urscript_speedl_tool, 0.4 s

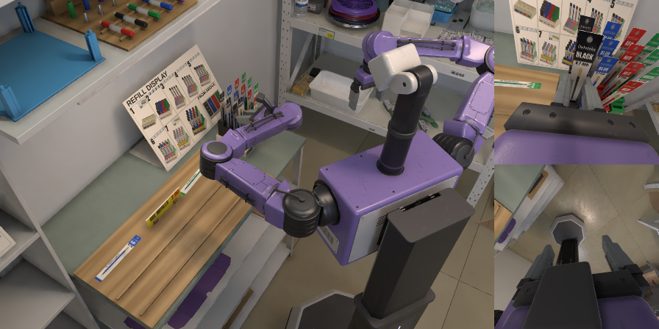R 373 968 1179, 0 100 0, 90 0 43, 94. L -31 1092 1247, -75 43 50, 56 0 83, 24. Base. Camera 1265, -1 73 68, 100 1 0

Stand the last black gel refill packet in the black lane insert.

speedl(in_tool([0.000, 0.000, 0.000, 0.00, 0.00, 0.00]), a=5) # right
rq_move(0) # right
speedl(in_tool([-0.009, 0.001, 0.005, 0.00, 0.00, 0.00]), a=5) # left
rq_move(214) # left
set_base([0.000, 0.000, 0.000])
